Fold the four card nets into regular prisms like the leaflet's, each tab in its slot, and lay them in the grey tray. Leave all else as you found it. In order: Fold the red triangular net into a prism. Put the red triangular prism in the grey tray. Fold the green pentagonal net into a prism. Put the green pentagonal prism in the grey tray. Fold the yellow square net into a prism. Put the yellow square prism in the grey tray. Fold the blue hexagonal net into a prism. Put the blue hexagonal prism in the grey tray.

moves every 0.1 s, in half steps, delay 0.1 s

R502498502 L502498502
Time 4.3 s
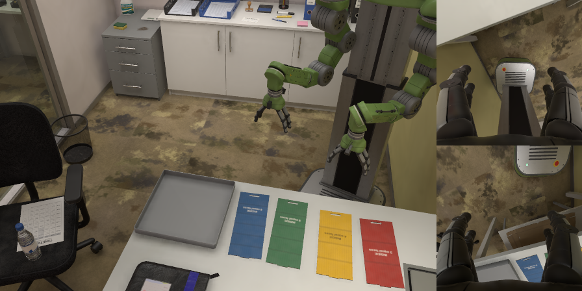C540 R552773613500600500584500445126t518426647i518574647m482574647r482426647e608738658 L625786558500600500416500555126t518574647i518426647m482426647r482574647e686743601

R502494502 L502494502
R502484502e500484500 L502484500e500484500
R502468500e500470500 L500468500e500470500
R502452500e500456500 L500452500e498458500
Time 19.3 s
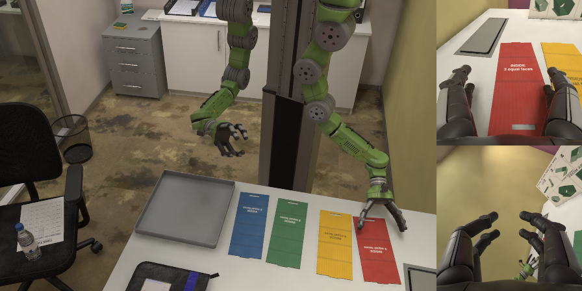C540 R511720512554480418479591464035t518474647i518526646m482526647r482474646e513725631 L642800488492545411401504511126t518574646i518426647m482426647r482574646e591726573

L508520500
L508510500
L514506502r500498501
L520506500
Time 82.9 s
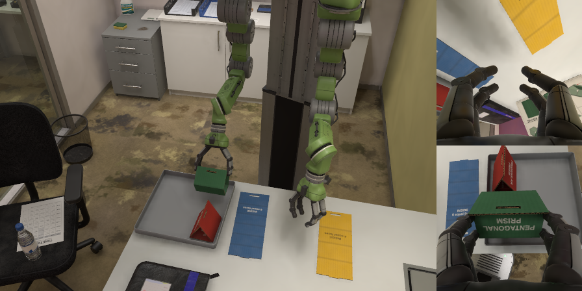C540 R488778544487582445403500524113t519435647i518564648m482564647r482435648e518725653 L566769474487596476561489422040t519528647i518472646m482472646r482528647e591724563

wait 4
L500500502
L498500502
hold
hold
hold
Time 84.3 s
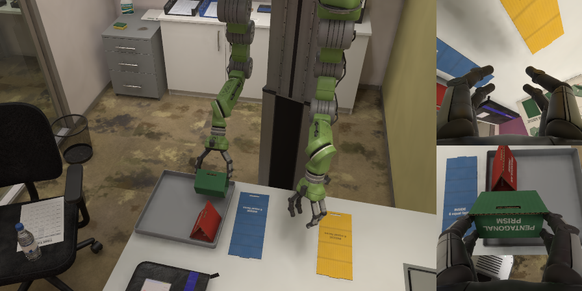C540 R488783544487582445403500524113t519435647i518564648m482564647r482435648e518725652 L566769474487596476561489422059t519538647i518463646m482463646r482537647e591724563

R500530502 Lt500519500i500481500m500481500r500519500
R500520502 Lt500518500i500481500m500481500r500519500
R502512502 Lt500518500i500481500m500481500r500519500
R502506502 Li500486500m500486500r500514500
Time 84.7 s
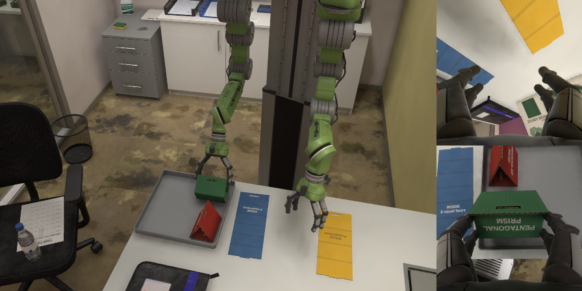C540 R488790544487582445403500524113t519435647i518564648m482564647r482435648e518726651 L566769474487596476561489422106t519561647i518440647m482440647r482560647e591724563

hold
Lt500503500i500498500m500498500r500502500
hold
Rt500519503i500469503m500469502r500536503 L504500500500498500500t500501500
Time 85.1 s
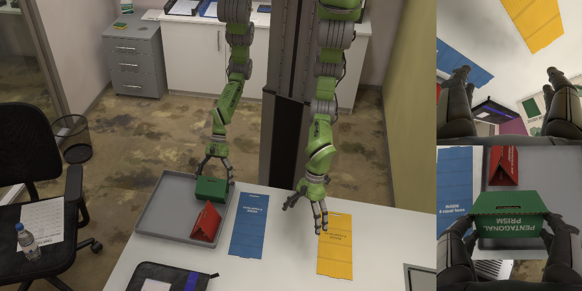C540 R488790544487582445403500524113t519435647i518564648m482564647r482435648e518726651 L566769474487596476561489422126t519573647i518426647m482426647r482574647e591724563

Rt500506501i500490502m500490502r500512502 L514508502502492500500
Rt500499500i500501500m500501500r500499500 L526518505506486498500t500499500
Rt500499500i500501500m500501500r500499500 L542528509510478498500
R500500502t500498500i500501500m500501500r500498500 L554534513512472498500
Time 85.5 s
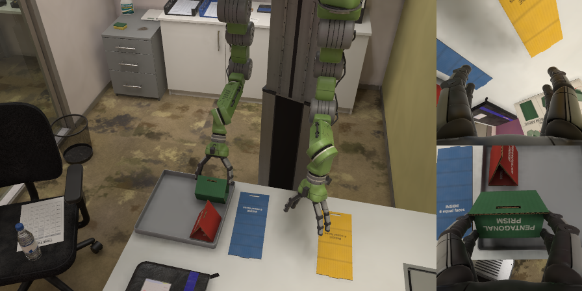C540 R488790544487582445403500524116t519434647i518565648m482565647r482434647e518726651 L568771475489597477565490425126t519574647i518426647m482426647r482574647e591724563

R502494506t500498501i500502501m500502501r500498501 L558538517512468498500
R502486510t500495501i500505501m500505501r500496501 L558536519512468498500
R504478516t500494500i500506500m500506500r500496500 L558536521512470496500
R506470520t500496499i500504499r500497499 L558536523512470496500
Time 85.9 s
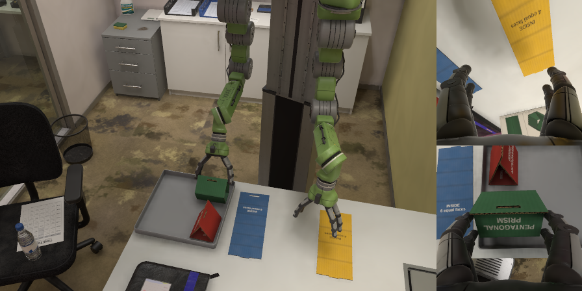C540 R488789545487582445403500524123t519430648i518569648m482569648r482430648e518726652 L580778477493598484580496440126t519574647i518426647m482426647r482574647e592724564

R506454516i500502499m500502499r500498499 L557536525512468496500
R504442512 L555536525512468498500
R500444506 L555536525514468498500
R500454502m500501500 L555534525512470496500
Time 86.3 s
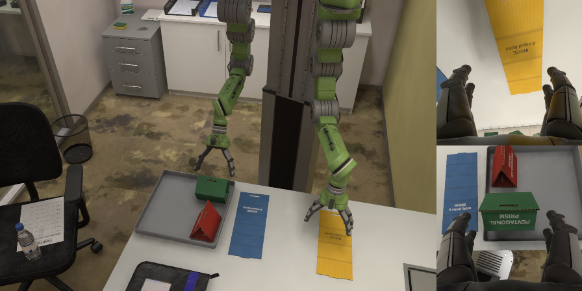C540 R489781548487582445403500524126t519426647i518573647m482573647r482427647e519723656 L591786483497600492591499458126t519574647i518426647m482426647r482574647e593725565

R500472500m500501500 L548530521510474496500
L534522515508482498500
L518510508504490498500
hold
